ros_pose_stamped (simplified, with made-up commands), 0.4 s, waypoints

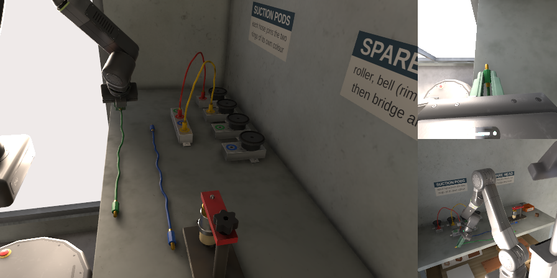R 450 197 50, -6 62 -78, 100 9 0, 14. Base. Camera 497 -794 483, 24 83 -50, 97 -25 6
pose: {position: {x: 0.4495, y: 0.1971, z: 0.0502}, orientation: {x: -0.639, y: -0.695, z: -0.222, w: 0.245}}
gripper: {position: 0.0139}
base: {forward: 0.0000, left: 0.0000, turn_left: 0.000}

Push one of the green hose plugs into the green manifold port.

pose: {position: {x: 0.4742, y: 0.1907, z: 0.0568}, orientation: {x: -0.566, y: -0.808, z: -0.093, w: 0.134}}
gripper: {position: 0.0001}
base: {forward: 0.0002, left: 0.0000, turn_left: 0.000}
